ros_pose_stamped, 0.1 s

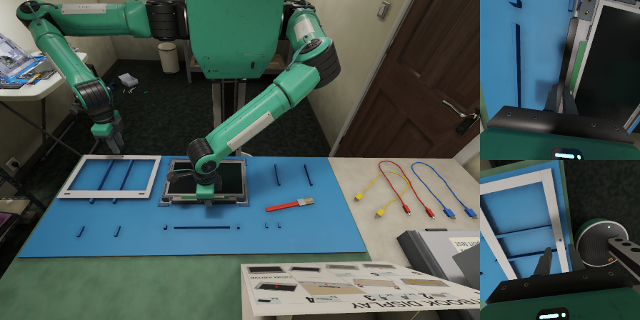R 362 -450 83, 0 0 -100, -100 9 0, 34. L 592 -131 30, 0 1 -100, -100 10 0, 12. Base. Camera 989 -106 640, -68 12 -72, 13 99 5
right_pose: {position: {x: 0.3622, y: -0.4504, z: 0.0834}, orientation: {x: -0.673, y: 0.740, z: -0.001, w: 0.002}}
right_gripper: {position: 0.0338}
left_pose: {position: {x: 0.5917, y: -0.1309, z: 0.0304}, orientation: {x: -0.672, y: 0.740, z: 0.002, w: 0.002}}
left_gripper: {position: 0.0118}
base: {forward: 0.0000, left: 0.0000, turn_left: 0.000}

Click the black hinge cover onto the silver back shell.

right_pose: {position: {x: 0.3621, y: -0.4504, z: 0.0833}, orientation: {x: -0.673, y: 0.740, z: -0.001, w: 0.002}}
left_pose: {position: {x: 0.5920, y: -0.1310, z: 0.0291}, orientation: {x: -0.672, y: 0.740, z: 0.002, w: 0.003}}
left_gripper: {position: 0.0268}
base: {forward: -0.0001, left: -0.0001, turn_left: 0.000}
